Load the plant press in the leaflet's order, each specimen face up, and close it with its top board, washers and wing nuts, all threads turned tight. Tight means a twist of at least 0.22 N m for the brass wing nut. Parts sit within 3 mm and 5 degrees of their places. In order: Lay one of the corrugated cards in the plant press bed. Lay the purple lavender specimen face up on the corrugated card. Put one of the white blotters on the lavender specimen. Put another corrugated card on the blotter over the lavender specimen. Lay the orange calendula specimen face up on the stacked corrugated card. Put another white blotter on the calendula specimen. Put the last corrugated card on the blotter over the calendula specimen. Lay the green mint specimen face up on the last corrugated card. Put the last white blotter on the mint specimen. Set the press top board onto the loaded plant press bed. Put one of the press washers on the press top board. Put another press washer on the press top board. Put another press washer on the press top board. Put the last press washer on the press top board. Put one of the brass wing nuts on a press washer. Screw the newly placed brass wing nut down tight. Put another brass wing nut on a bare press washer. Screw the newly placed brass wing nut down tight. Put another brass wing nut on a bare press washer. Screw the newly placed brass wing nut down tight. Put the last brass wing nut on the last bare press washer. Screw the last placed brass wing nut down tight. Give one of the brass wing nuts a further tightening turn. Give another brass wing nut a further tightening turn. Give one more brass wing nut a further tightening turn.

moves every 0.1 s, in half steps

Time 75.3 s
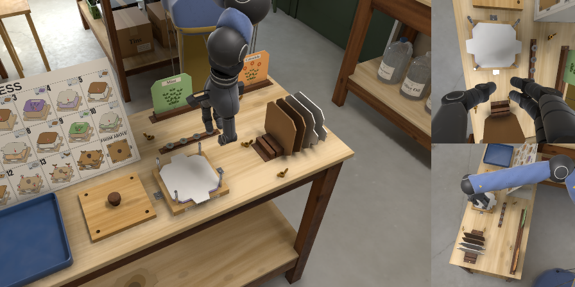C544 R505650417494599514457485589026t500475677i515523678m485523678e449535497

R590476555490432489500e500478512
R587476553490432489500e497488507
R587476553492432489500e497488509
R583480552492432487500e494498501
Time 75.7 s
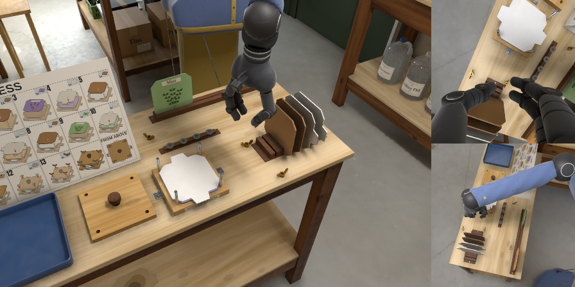C544 R523645427496600504418495557026t500475677i515523678m485523678e448530500

R579482550494432487500e492500499
R570486544496432486500
R561488537497432484500
R552492532499430484500
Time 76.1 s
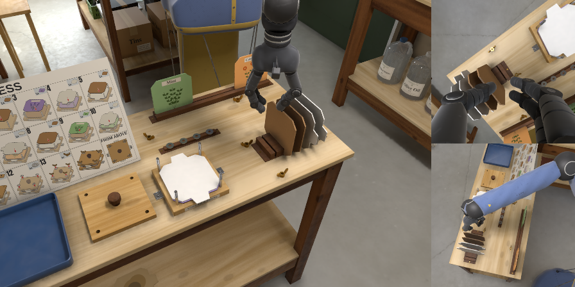C544 R539643435505600500401505511026t500475677i515523678m485523678e448527501

R539496526502434486500
R529498518502438486500
R520498511502446488500
R511498508503460491500
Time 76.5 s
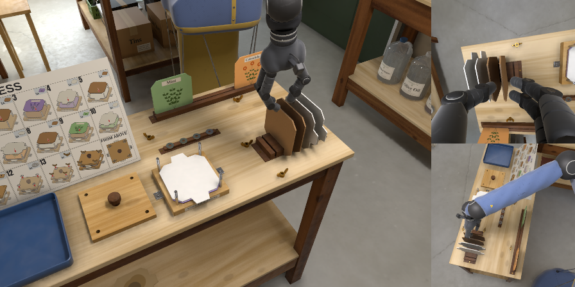C544 R545643439513599504407514467026t500475677i515523678m485523678e447526502

R507498507503476493500
hold
R500498502
hold
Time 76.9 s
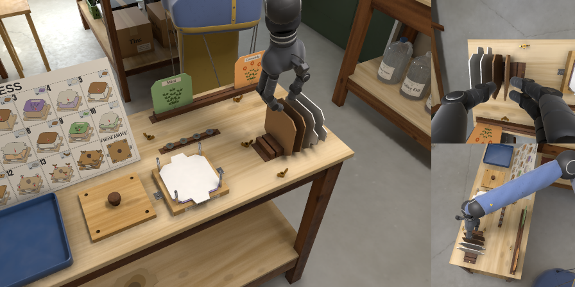C544 R546643440515599507411517457026t500475677i515523678m485523678e446526502

hold
hold
R502506502t500506500i500496501m500496501
R501516504
R501528504t500506500i500495500m500495500
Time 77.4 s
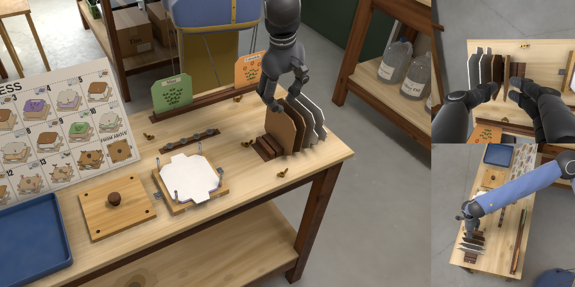C544 R546645440515599507411517458019t500479677i515521679m485521678e446527501

R500534502t500502499i500497499m500498499
R500534502500498500500t500506498i500494498m500495498
R498530502t500502499i500498499m500498499
R498520500t500505498i500496499m500496499
